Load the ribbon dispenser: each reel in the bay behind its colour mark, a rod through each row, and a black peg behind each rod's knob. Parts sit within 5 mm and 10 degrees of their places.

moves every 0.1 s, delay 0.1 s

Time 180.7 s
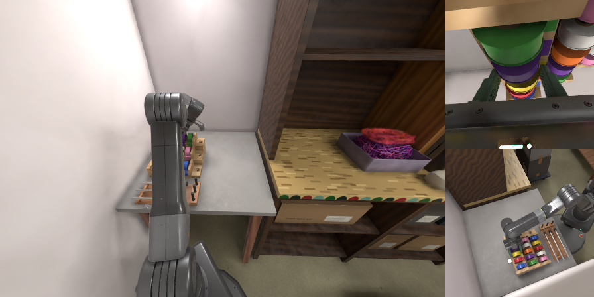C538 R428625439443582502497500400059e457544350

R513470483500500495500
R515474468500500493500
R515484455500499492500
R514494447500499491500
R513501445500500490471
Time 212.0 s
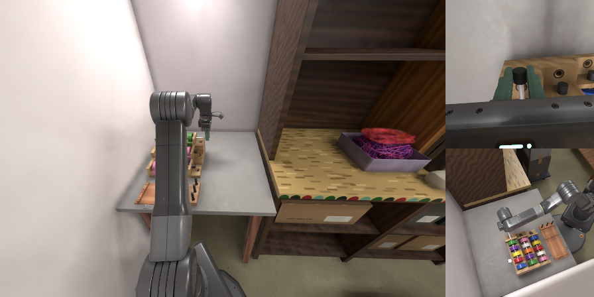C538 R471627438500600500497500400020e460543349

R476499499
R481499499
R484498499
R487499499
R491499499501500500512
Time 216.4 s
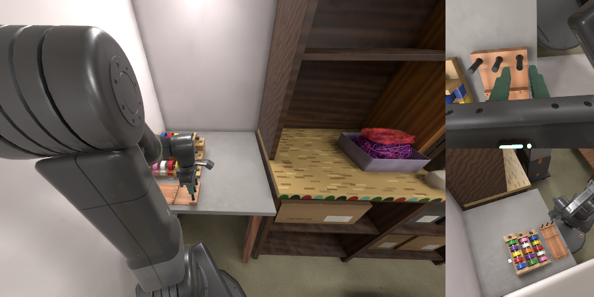C538 R465634349500600500497500400028e463512281

R499512500
R499519500
R499522500
R499516500
R500509499
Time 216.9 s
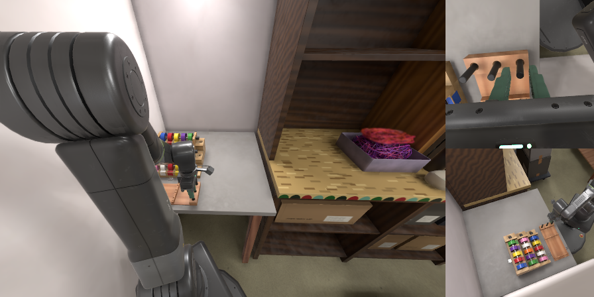C538 R464642350500600500497500400028e461513290

R500504499
hold
hold
R500499500500500500472
hold
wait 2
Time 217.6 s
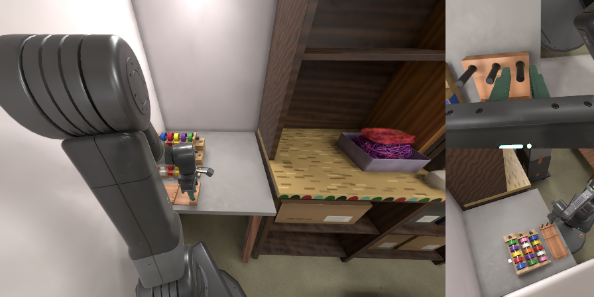C538 R464643350500600500497500400022e461513291

hold
hold
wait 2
R500495499
R500488499
R500478500
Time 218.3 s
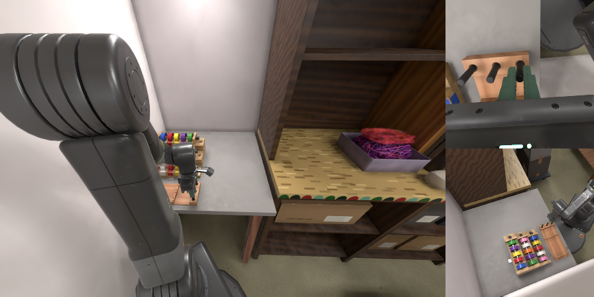C538 R464642349500600500497500400010e461513290

R499470502
R499463508
R500462515
R500467525
R500475533
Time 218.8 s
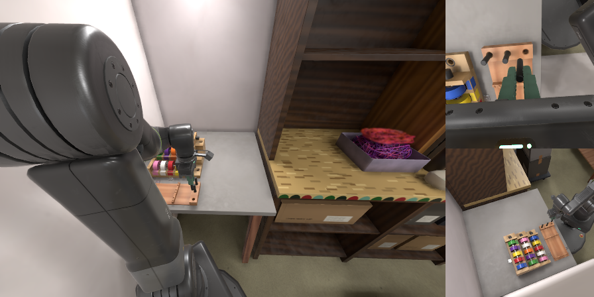C538 R464624355500600500497500400010e464512279

R500485540
R500494544
R499502545
R499507544
R500513543
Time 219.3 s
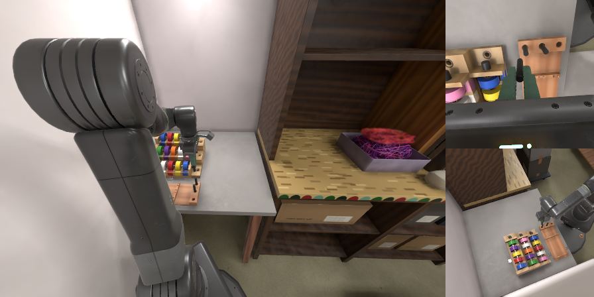C538 R464619377500600499497499400010e461514295

R500517540
R500519534
R500519526
R500513515
R500507505
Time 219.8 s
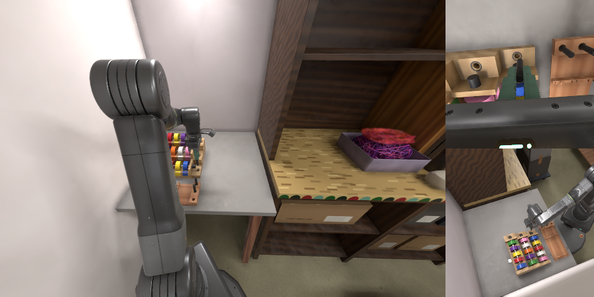C538 R464630396500600499497499400010e459522318

hold
hold
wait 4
R499498498
hold
hold
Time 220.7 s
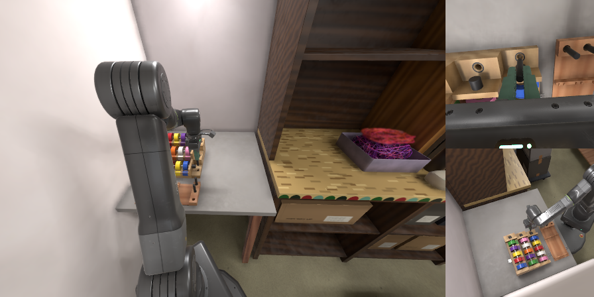C538 R464630397500600500497500400010e459522318

hold
R499504499
R499509499
R498515499
R497518499
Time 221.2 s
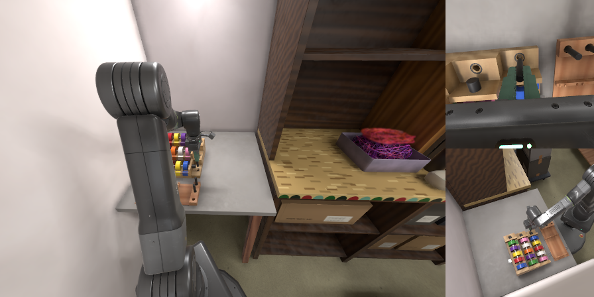C538 R464633397500600500497500400010e458522320

R498516499
R499513498
R500512498
R500512499
R500513498
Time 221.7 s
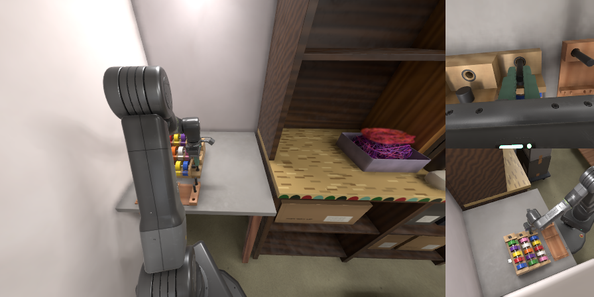C538 R463641397500600500497500400010e457525324

R500515498
R500516498
R500516498
R501514498
R501513498
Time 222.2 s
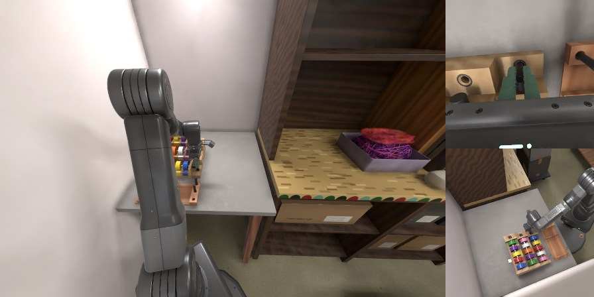C538 R463644397500600501497501400010e457526327

hold
R500511498
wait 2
R500506498
R500501498
R500499498
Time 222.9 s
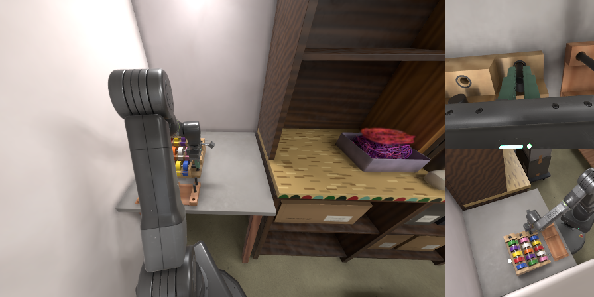C538 R463645397500600501497501400010e457526327

R500498498
hold
hold
R500499498
R500500498500500500518
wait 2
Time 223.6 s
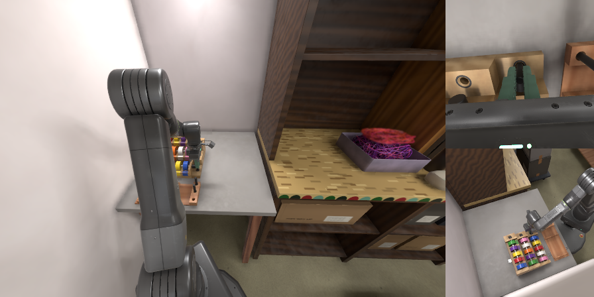C538 R463645397500600500497500400010e457526326

R500500499
hold
hold
hold
R500494499
R500487498
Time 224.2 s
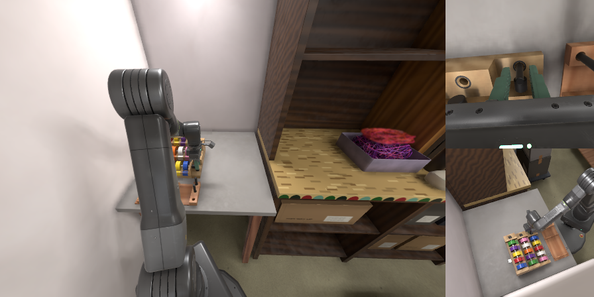C538 R463645397500600500497500400028e457526326

R500476495
R500468491
R501466480
R501470469
R502479459
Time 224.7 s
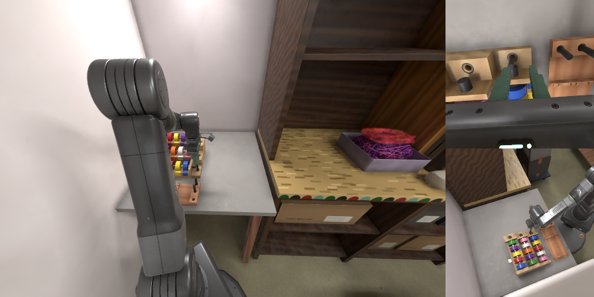C538 R463631391500600500497500400028e459521316

R502489454
R502499453
R502507454
R502513460
R501515469
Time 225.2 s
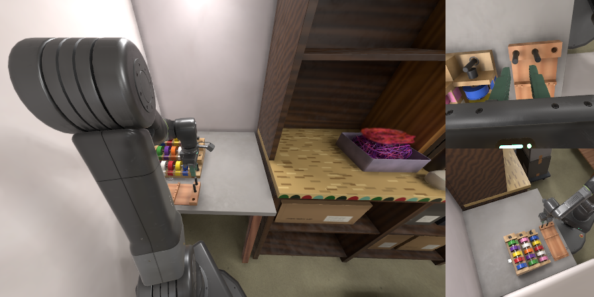C538 R465629367500600501497501400028e461514295

R500512482
R500507492
R500503498
R500501499
hold
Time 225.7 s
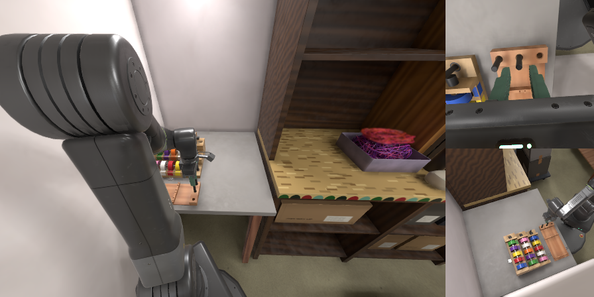C538 R465633360500600500497500400028e462513291

hold
hold
hold
R500500500
R500500501
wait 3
R499506499
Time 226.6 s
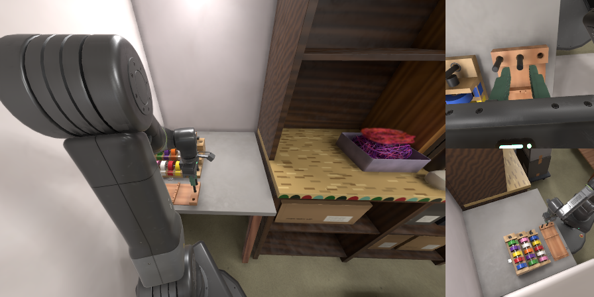C538 R465633360500600500497500400028e462513291

R499512499
R499518499
R499521499
R500517500
R500510500
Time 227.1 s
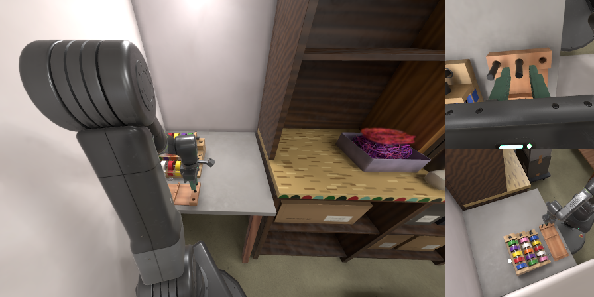C538 R465642360500600500497500400028e460515297

hold
hold
R500500499500500500472
hold
hold
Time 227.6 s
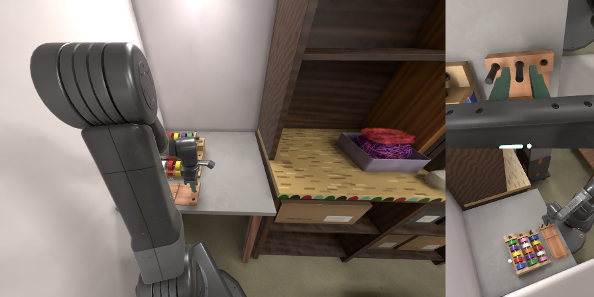C538 R465644360500600500497500400028e460515299

hold
hold
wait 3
R500494500
R500488500
R500478500
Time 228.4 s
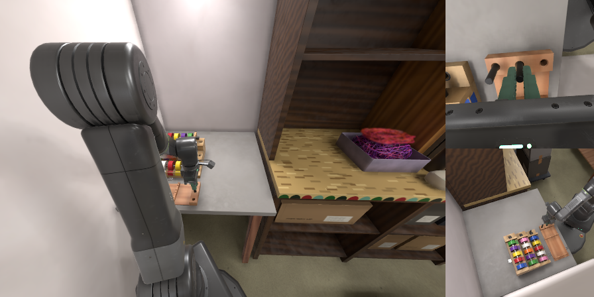C538 R465643360500600500497500400010e460515299

R500470502
R500464507
R499461514
R499464523
R500470530
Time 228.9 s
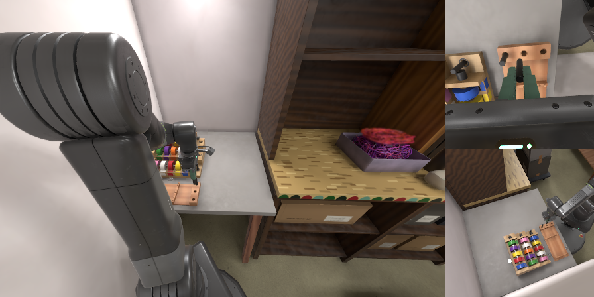C538 R464624365500600500497500400010e462513289

R500477537
R500483541
R500489543
R500494544
R500498544
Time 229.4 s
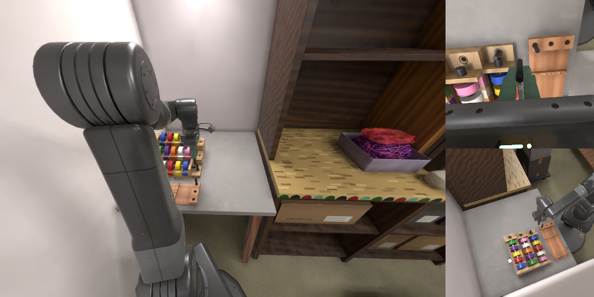C538 R465614387500600500497500400010e460517305

R500501544
R500504544
R500508542
R500512537
R500513529
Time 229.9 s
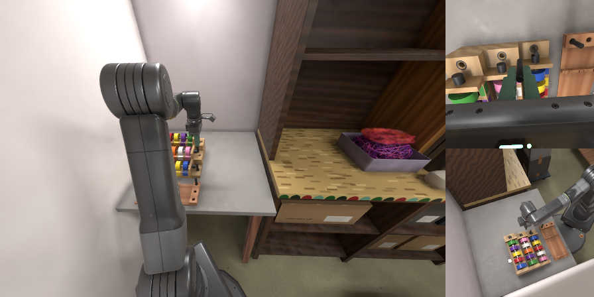C538 R465616409500600499497499400010e459524323

R500510516
R500505505
R499501500
hold
hold
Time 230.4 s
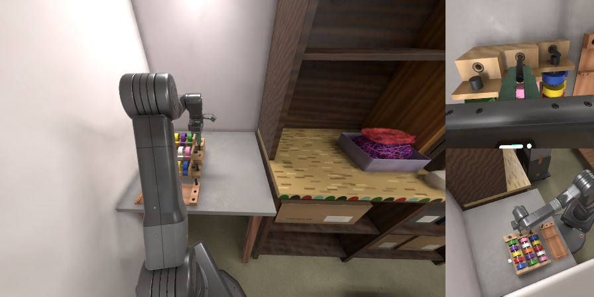C538 R465620418500600500497500400010e458529331

hold
hold
hold
R500498497
hold
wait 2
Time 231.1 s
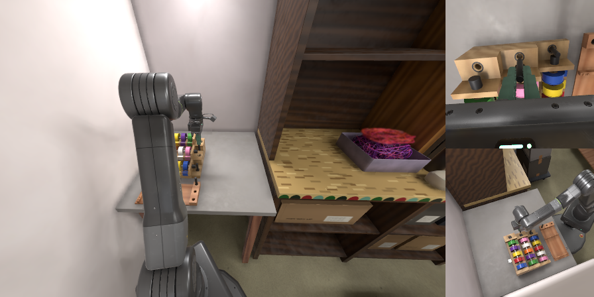C538 R465620417500600500497500400010e458529331

R499504499
R498509499500500499500
R497514499
R497517499
R498516498
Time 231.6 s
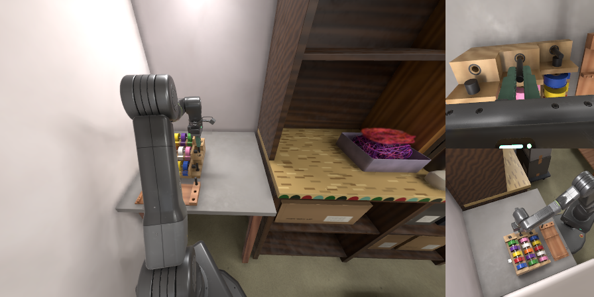C538 R464625418501600500497500400010e458530332

R499513498
R500512499
R500512499
R500512498
R500515498
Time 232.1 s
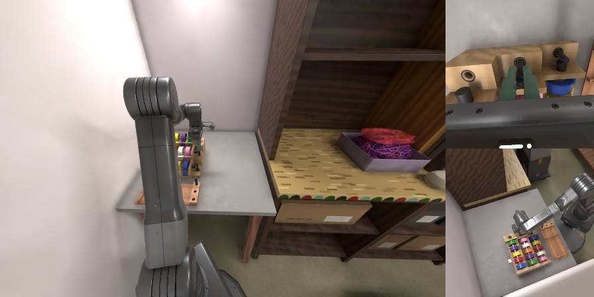C538 R464632418501600500497501400010e457532335

R500516499
R500516499
R500514499
R500513498
R500513498
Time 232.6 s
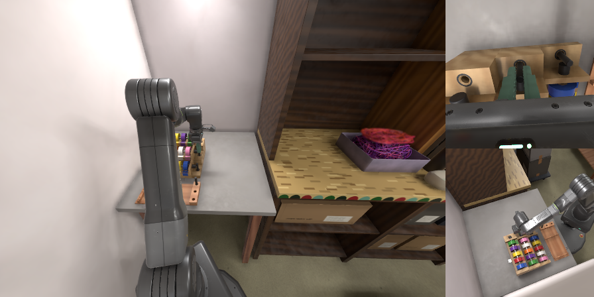C538 R464635418501600501497501400010e457532337

hold
hold
R500506498
R500502498
R500499498
R500498498
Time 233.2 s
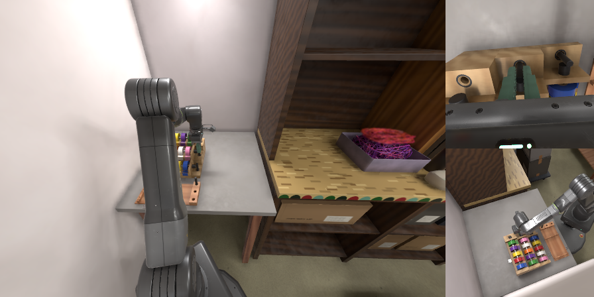C538 R464635418501600500497500400010e457532336

hold
hold
R500499498
R500500498500500500518
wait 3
R500500499
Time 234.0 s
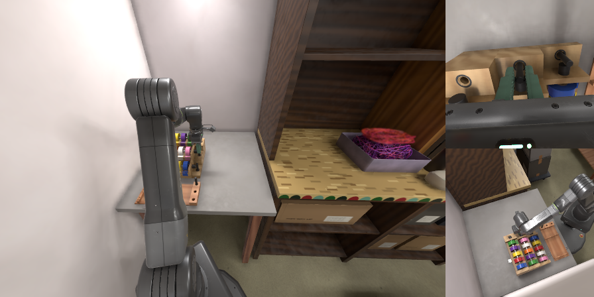C538 R464635417501600500497500400028e457532336

hold
hold
hold
R499494498
R499486498
R500472496
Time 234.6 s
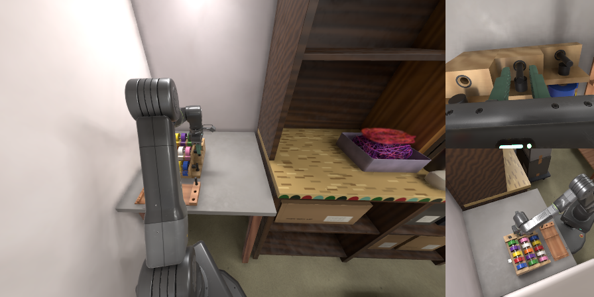C538 R464634417501600500497500400028e457532336

R500462492
R501460481
R501466469
R501480458
R501495451
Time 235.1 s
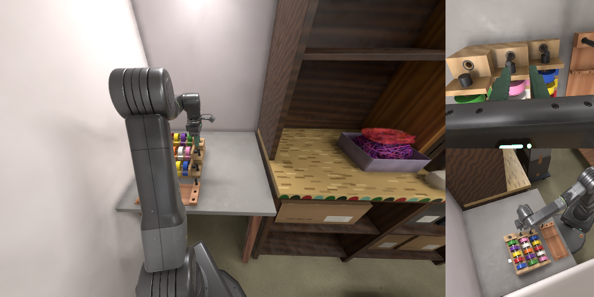C538 R464616408501600500497500400028e459522319

R501507449
R501515451
R501522453
R501526456
R500527463500500501500
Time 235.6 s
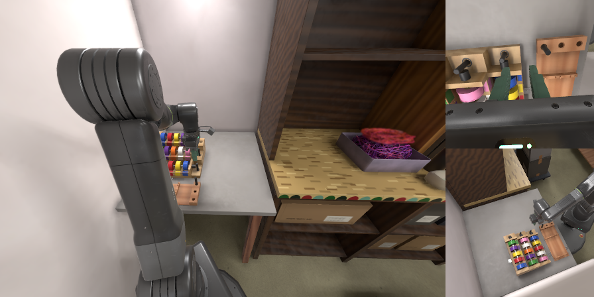C538 R465622384501600500497500400028e460516304

R500526471
R500518483
R500509492
R500504498
R500501499
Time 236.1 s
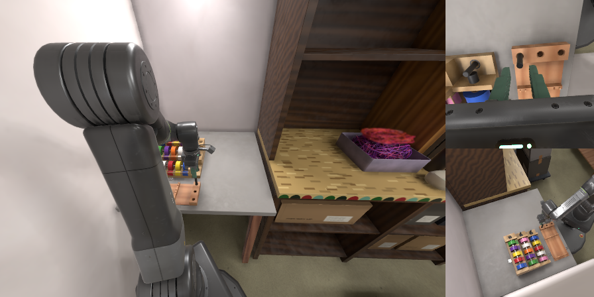C538 R465633371500600500497500400028e461515300

hold
hold
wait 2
R500500501
hold
hold
